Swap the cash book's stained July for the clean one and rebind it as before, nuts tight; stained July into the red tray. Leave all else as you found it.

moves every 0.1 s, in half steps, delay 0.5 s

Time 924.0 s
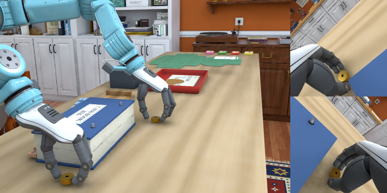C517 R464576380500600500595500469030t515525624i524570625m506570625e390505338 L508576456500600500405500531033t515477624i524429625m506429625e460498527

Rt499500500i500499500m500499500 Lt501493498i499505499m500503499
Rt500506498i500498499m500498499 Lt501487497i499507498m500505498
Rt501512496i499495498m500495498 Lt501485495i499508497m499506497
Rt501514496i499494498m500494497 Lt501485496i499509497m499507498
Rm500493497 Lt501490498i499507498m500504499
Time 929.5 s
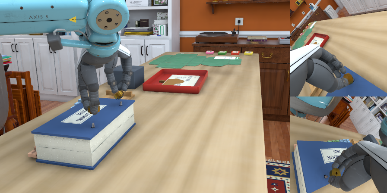C517 R474551404500600500467500594017t515530624i524561625m506564625e417503368 L484551442501600500435500424010t515467625i524442626m507442625e454486492

L500502500
hold
hold
hold
hold
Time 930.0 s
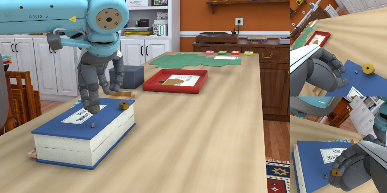C517 R474550404501600500467500594017t515530624i524561625m506564625e417503368 L479552444501600500435500424012t515467625i524440625m507440625e454485494

hold
Rt501510498i499497499 L498500498
L494502499
L490508502
L492512503
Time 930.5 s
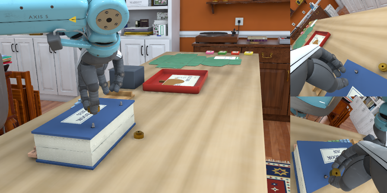C517 R474551404500600500467500594017t515530624i524561625m506564625e417503368 L479552444501600500435500424012t515467625i524440625m507440625e454485494

L498514502
L500514500
L500514500t500502500i500498500m500497500
L500508500t500508500i500492500m500492500
Lt500512500i500488500m500487500
hold
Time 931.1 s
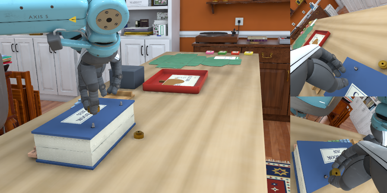C517 R474551404500600500467500594017t516531624i523561625m506564625e417503368 L478554444501600500435500424012t515467625i524440625m507440625e454485494

hold
hold
hold
hold
hold
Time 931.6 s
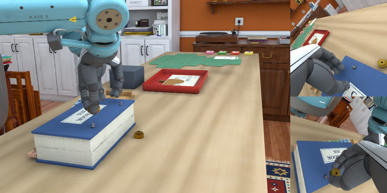C517 R474551404500600500467500594017t516531624i523561625m506564625e417503368 L478556444501600500435500424026t515474625i524433625m507432625e455487494

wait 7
L500494500
L500484500
Rt499509497 L500470500
L500462500
L500468500
L500478500
L500488500
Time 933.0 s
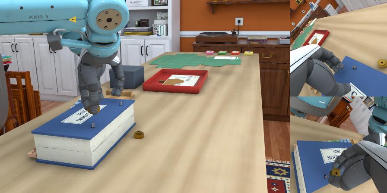C517 R474551404500600500467500594017t516531624i523561625m506564625e417503368 L478555444501600500435500424038t515479625i524427625m507426625e455487494

hold
hold
hold
Lt500501500i500498500m500501500
Lt500508501i499490502m499509496
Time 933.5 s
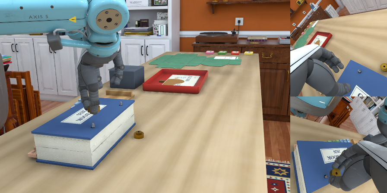C517 R474551404500600500467500594017t515531624i523561625m506564625e417503368 L478548444501600500435500424038t515479625i524427625m507426625e454483495

Lt500519501i496479501m498522480
Lt500527499i495473498m499528461
Lt500525497i494478496m501519457
Li495488497m501507472
hold
Lm500500496
hold
